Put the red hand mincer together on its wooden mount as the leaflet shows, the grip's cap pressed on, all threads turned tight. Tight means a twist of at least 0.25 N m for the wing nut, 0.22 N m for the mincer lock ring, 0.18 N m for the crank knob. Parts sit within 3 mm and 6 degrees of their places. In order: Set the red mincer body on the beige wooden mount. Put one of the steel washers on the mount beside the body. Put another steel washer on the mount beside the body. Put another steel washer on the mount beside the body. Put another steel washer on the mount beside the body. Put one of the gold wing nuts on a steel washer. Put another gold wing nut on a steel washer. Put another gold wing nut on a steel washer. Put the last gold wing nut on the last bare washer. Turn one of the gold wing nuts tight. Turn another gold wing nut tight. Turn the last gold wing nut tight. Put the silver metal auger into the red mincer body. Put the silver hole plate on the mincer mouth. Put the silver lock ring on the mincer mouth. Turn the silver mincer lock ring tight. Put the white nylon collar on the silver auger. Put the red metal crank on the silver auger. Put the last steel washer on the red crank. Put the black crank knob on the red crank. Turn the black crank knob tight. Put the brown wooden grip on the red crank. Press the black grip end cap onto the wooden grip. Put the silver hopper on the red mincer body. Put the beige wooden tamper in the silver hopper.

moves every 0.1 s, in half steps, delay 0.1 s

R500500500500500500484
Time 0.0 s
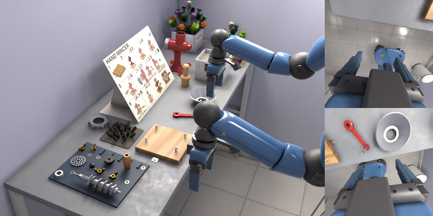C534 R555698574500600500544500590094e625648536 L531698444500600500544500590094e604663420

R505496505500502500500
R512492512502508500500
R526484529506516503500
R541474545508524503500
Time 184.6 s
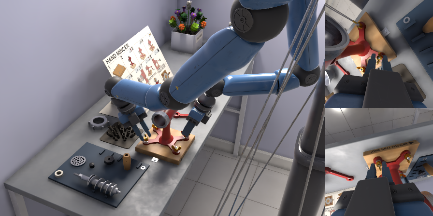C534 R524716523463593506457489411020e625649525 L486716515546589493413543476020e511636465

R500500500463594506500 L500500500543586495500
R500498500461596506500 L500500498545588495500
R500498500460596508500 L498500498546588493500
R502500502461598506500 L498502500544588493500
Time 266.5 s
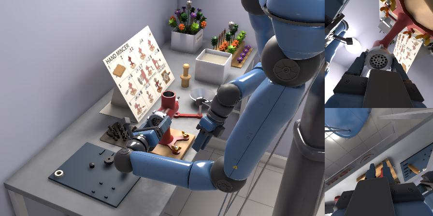C534 R533711494463592493437469429023e606657560 L499689505542500591416538539073e546671421

L500500502542500590500
L500500500542502590500
L500500500542502590500
L500500502542502590500
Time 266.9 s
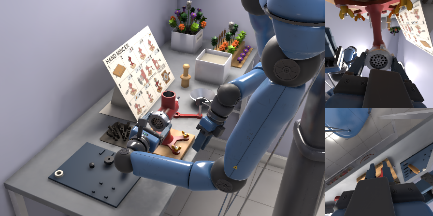C534 R533711494463592493437469429023e606657560 L499689505542500591419455537073e546671421

L500500502542502590500
L500500502540500590500
L500500502542500590500
L500500502542500590500
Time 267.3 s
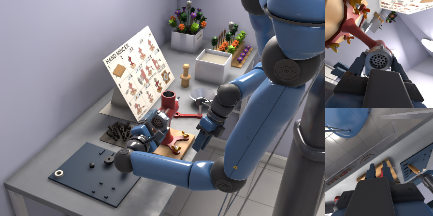C534 R533711494463592493437469429023e606657560 L499689505542500591470406514073e546671421

L500500502542500590500
L500500502542500590500
L500500502542500590500
L500500502542502590500
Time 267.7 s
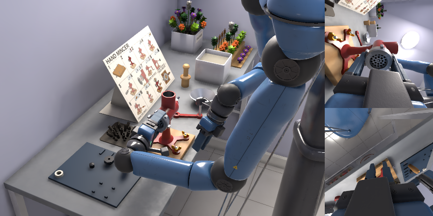C534 R533711494463592493437469429023e606657560 L499689505542501591538409483073e546671421

L500500502542502588500
L500500502542502588500
L500500502542502590500
L500500502542502590500
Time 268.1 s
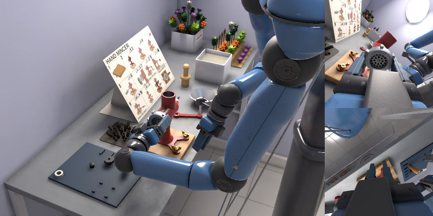C534 R533711494463592493437469429023e606657560 L499689505542501591581453464073e546671421

L500500500542502588500
L500500500542502590500
L500500500533502570500
L500500500515502533500
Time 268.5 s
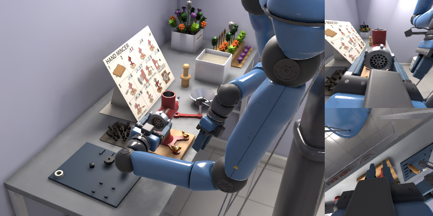C534 R533711494463592493437469429023e606657560 L499689505541500591586534461073e547671421

hold
hold
L500500500500502500521
hold
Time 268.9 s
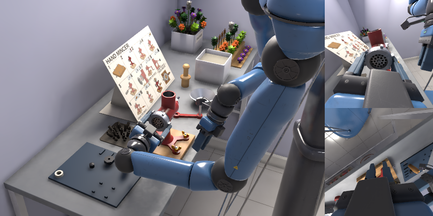C534 R533711494463592493437469429023e606657560 L499689505541500591582543463073e546671421

hold
hold
L500500500497502493500
L500500500482500461500
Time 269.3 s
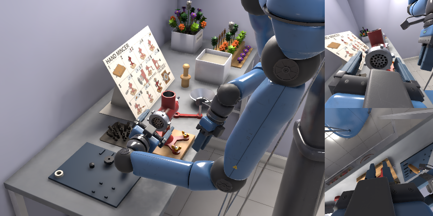C534 R533711494463592493437469429023e606657560 L499689505542500591582542462094e546671421

L500498500465500427500
L500498500460500414500
L500500500458500410500
L500500500458500410500
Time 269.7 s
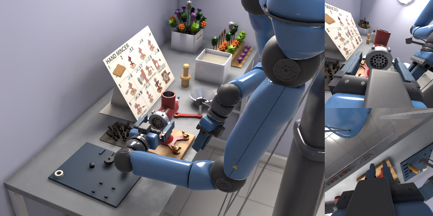C534 R533711494463592493437469429023e606657560 L499689505542500591590484459094e546671421

L500500500458500410500
L500500500458500410500
L500500500458500410500
L500498500458500410500
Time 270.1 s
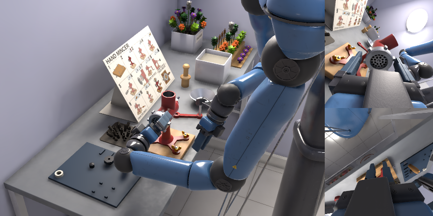C534 R533711494463592493437469429023e606657560 L499689505542500591547414479094e546671421

L500498500460498410500
L500500500460498410500
L502500500458500410500
L502500500458502410500
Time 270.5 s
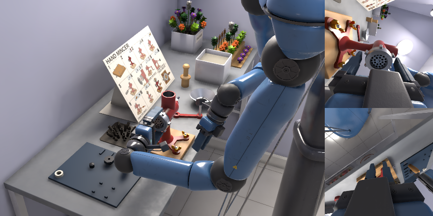C534 R533711494463592493437469429023e606657560 L499689505542500591489401505094e546671421

L500500500458500410500
L500500500458500410500
L500500500458500410500
L500498500460500412500
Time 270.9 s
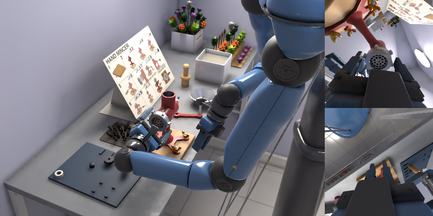C534 R533711494463592493437469429023e606657560 L499689506542500591425444535094e546671421

L500498500458500412500
L500500500458500410500
L500500500458498410500
L500500500458498410500
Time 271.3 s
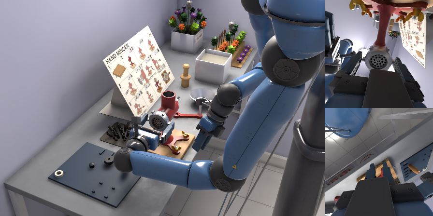C534 R533711494463592493437469429023e606657560 L499689506542500591410507542094e546671421

L500500500461500416500
L500500500476500447500
hold
hold
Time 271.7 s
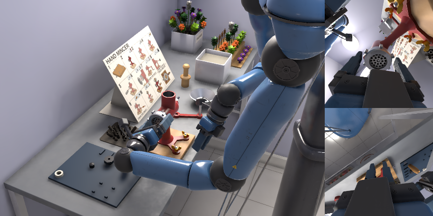C534 R533711494463592493437469429023e606657560 L499689506542500591426558534094e546671421

L500498498500500500460
L500498498500500500460
L500500500500500500460
hold
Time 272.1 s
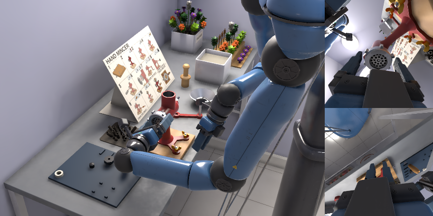C534 R533711494463592493437469429023e606657560 L499689505542500591426558534093e546671421

L500500500500500502460
L500500500500500502460
L500500500503500507490
L500500502518500537490
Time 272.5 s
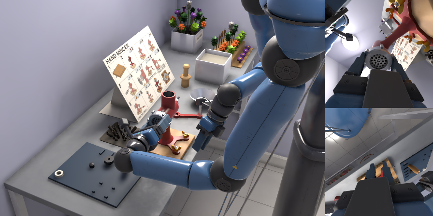C534 R533711494463592493437469429023e606657560 L499689505542500591425556535073e546671421

L500500502533500572490
L500500502540500588500
L500500502542500590500
L500500502542500590500
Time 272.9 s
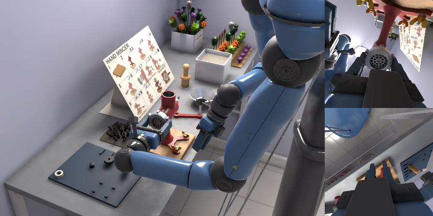C534 R533711494463592493437469429023e606657560 L499689505542501591410491542073e546671421

L500500500542500590500
L500500500542500590500
L500500500542502590500
L500500502542502590500
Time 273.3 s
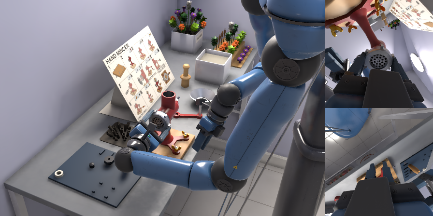C534 R533711494463592493437469429023e606657560 L499689506542501591440425528073e546671421

L500500502542502590500
L500500502542502590500
L500500500542502590500
L500500500542502590500
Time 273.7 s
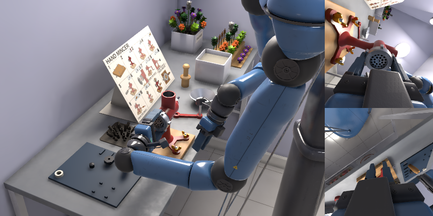C534 R533711494463592493437469429023e606657560 L499689506542501591495400503073e546671421

L500500500542502590500
L500500502542502590500
L500500502542502588500
L500500500542502588500
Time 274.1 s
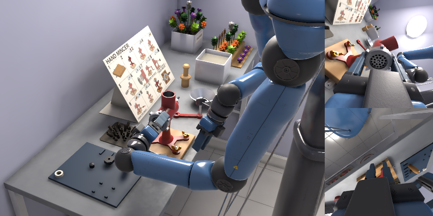C534 R533711494463592493437469429023e606657560 L499689506541501591566430471073e546671421

L500500500542502590500
L500500500542502590500
L500500500542504590500
L500500500542504590500
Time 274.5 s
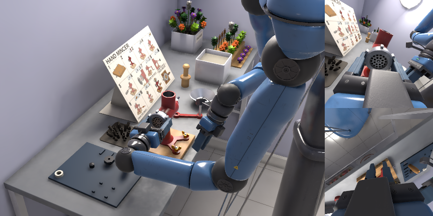C534 R533711494463592493437469429023e606657560 L499689506541501591591499459073e547671421

L500500502539504584500
L500500500524504553500
hold
hold
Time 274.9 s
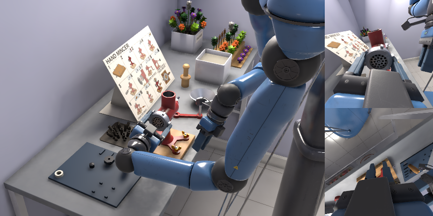C534 R533711494463592493437469429023e606657560 L499689506541500591583542463073e547671421

hold
L500500500500502500521
hold
hold
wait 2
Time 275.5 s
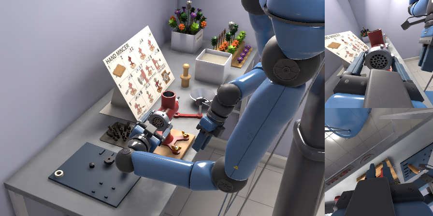C534 R533711494463592493437469429023e606657560 L499689506541500591583542463085e547671421

L500500500
L500500500489502480500
L500500500473502443500
L500500500463500419500
